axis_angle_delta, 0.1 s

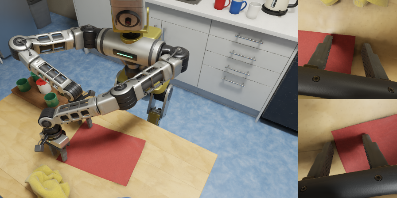R 337 -116 820, 0 5 -100, 0 100 5, 50. L 525 -116 822, 17 4 -98, -9 -99 -6, 50. Base. Camera 832 422 1691, -64 -27 -72, -40 92 1

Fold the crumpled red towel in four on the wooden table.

right position: 0.0 -0.2 0.3; rotation: 1.00 0.08 -0.01 1.3
left position: -0.2 0.1 0.3; rotation: 0.73 0.03 0.69 1.7
base: 0.0 0.0 0.0
